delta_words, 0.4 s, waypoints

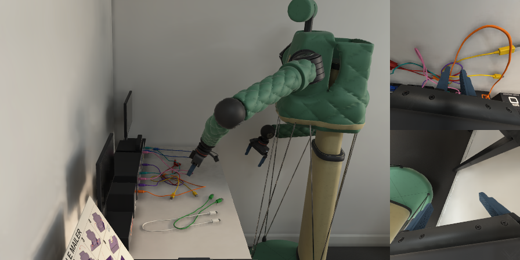R 405 894 2238, -31 93 19, -61 -34 72, 110. L 9 819 1830, -43 90 8, -17 0 -99, 24. Base. Camera 889, 1 31 95, 100 -4 0

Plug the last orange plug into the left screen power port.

R right 0 L right 2 down 51 away 1 tipaway 0 B500500500
